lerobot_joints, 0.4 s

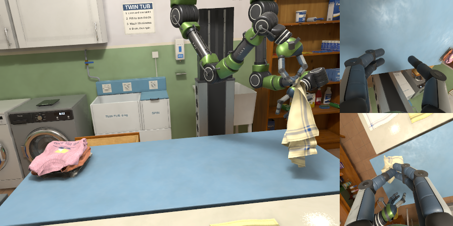R joints -28 35 99 22 -89 140, 627 99 1273, 28 5 -96, -31 -94 -14, 0, tips 0 -9 143, 12 1 146, -12 2 146. L joints 23 -4 109 72 -109 106, 421 194 1062, 0 -48 -88, 22 -85 47, 51, tips 0 34 145, 12 -33 146, -12 -33 146. Torso joints 807. Base. Camera 1482 -430 1458, -95 7 -31, 9 99 -6
{"right_j1.pos": -27.6, "right_j2.pos": 35.2, "right_j3.pos": 99.5, "right_j4.pos": 22.2, "right_j5.pos": -88.8, "right_j6.pos": 140.2, "right_grip.pos": 0, "right_thumb_x.pos": 0.0, "right_thumb_y.pos": -9.1, "right_thumb_z.pos": 143.1, "right_index_x.pos": 11.5, "right_index_y.pos": 1.1, "right_index_z.pos": 145.6, "right_middle_x.pos": -11.5, "right_middle_y.pos": 2.0, "right_middle_z.pos": 146.0, "left_j1.pos": 23.4, "left_j2.pos": -4.1, "left_j3.pos": 109.4, "left_j4.pos": 71.7, "left_j5.pos": -108.8, "left_j6.pos": 106.0, "left_grip.pos": 40, "left_thumb_x.pos": 0.0, "left_thumb_y.pos": 34.3, "left_thumb_z.pos": 145.3, "left_index_x.pos": 11.5, "left_index_y.pos": -33.4, "left_index_z.pos": 146.5, "left_middle_x.pos": -11.5, "left_middle_y.pos": -33.2, "left_middle_z.pos": 146.3, "t1.pos": 807.5, "forward.pos": 0.0, "left.pos": 0.0, "turn_left.pos": 0.0}

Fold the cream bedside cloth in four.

{"right_j1.pos": -25.2, "right_j2.pos": 28.0, "right_j3.pos": 108.4, "right_j4.pos": 24.6, "right_j5.pos": -92.7, "right_j6.pos": 140.6, "right_grip.pos": 0, "right_thumb_x.pos": 0.0, "right_thumb_y.pos": 12.5, "right_thumb_z.pos": 131.2, "right_index_x.pos": 11.5, "right_index_y.pos": -17.4, "right_index_z.pos": 135.0, "right_middle_x.pos": -11.5, "right_middle_y.pos": -17.6, "right_middle_z.pos": 135.0, "left_j1.pos": 23.4, "left_j2.pos": -4.0, "left_j3.pos": 109.3, "left_j4.pos": 71.7, "left_j5.pos": -108.8, "left_j6.pos": 105.9, "left_grip.pos": 40, "left_thumb_x.pos": 0.0, "left_thumb_y.pos": 34.7, "left_thumb_z.pos": 145.1, "left_index_x.pos": 11.5, "left_index_y.pos": -33.4, "left_index_z.pos": 146.5, "left_middle_x.pos": -11.5, "left_middle_y.pos": -33.3, "left_middle_z.pos": 146.2, "t1.pos": 807.5, "forward.pos": 0.0, "left.pos": 0.1, "turn_left.pos": 0.0}
